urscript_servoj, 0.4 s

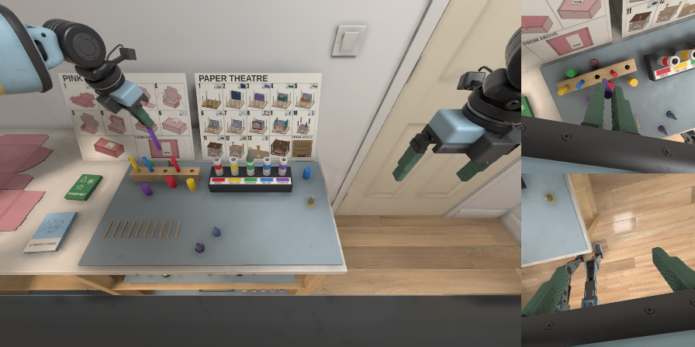R joints 109 66 -76 121 -81 102 -124, 389 -312 1096, 1 0 -100, 0 -100 0, 110. L joints 128 42 -121 77 110 -63 -1, 611 305 1048, 22 -14 -97, -50 -86 1, 11. Torso joints 478. Base. Head 0 50. Camera 139 1 1395, 64 0 -77, 0 -100 0
servoj([1.8940, 1.1531, -1.3325, 2.1090, -1.4205, 1.7869, -2.1671]) # right
rq_move(0) # right
servoj([2.2324, 0.7326, -2.1090, 1.3488, 1.9220, -1.1045, -0.0225]) # left
rq_move(229) # left
set_torso([0.478])
set_base([0.000, 0.000, 0.0000])
set_head([0.0000, 0.8746])

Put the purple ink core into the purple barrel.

servoj([1.8961, 1.1533, -1.3310, 2.1101, -1.4191, 1.7883, -2.1662]) # right
servoj([2.2704, 0.5542, -2.0939, 1.3901, 1.9321, -1.0993, 0.1895]) # left
rq_move(235) # left
set_base([0.000, 0.000, -0.0001])
